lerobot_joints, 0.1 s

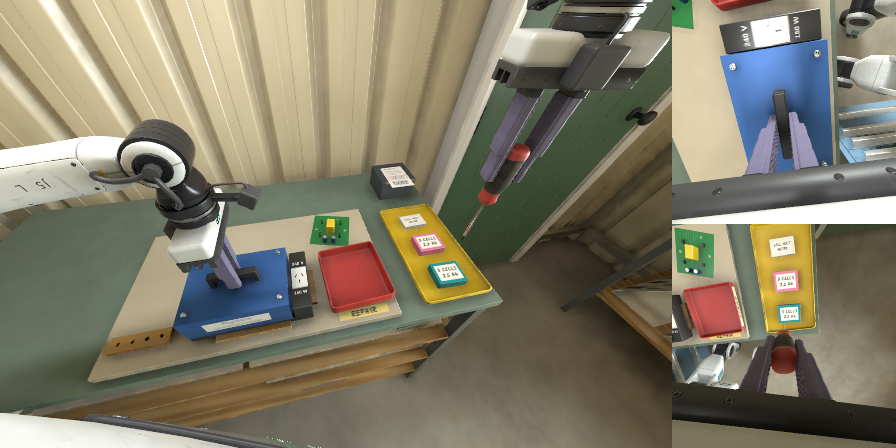R joints 118 35 -93 82 -69 107 -136, 485 -202 309, 0 0 -100, 8 -100 0, 29. L joints 92 62 -88 127 -87 93 -5, 357 241 114, 0 0 -100, -94 -34 0, 16. Torso joints 376. Base. Head 8 45. Camera 151 11 497, 70 10 -71, 14 -99 0
{"right_j1.pos": 118.4, "right_j2.pos": 35.4, "right_j3.pos": -92.8, "right_j4.pos": 81.6, "right_j5.pos": -68.7, "right_j6.pos": 106.7, "right_j7.pos": -135.9, "right_grip.pos": 22, "left_j1.pos": 92.4, "left_j2.pos": 61.9, "left_j3.pos": -88.1, "left_j4.pos": 127.0, "left_j5.pos": -86.5, "left_j6.pos": 92.5, "left_j7.pos": -5.1, "left_grip.pos": 12, "t1.pos": 375.8, "forward.pos": 0.0, "left.pos": 0.0, "turn_left.pos": 0.0, "pan.pos": 7.9, "tilt.pos": 45.1}

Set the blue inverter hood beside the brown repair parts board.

{"right_j1.pos": 118.4, "right_j2.pos": 35.4, "right_j3.pos": -92.8, "right_j4.pos": 81.6, "right_j5.pos": -68.7, "right_j6.pos": 106.7, "right_j7.pos": -135.8, "right_grip.pos": 0, "left_j1.pos": 92.7, "left_j2.pos": 61.9, "left_j3.pos": -87.8, "left_j4.pos": 127.0, "left_j5.pos": -86.1, "left_j6.pos": 92.8, "left_j7.pos": -5.1, "left_grip.pos": 0, "t1.pos": 375.9, "forward.pos": 0.0, "left.pos": 0.0, "turn_left.pos": 0.0, "pan.pos": 7.9, "tilt.pos": 45.1}
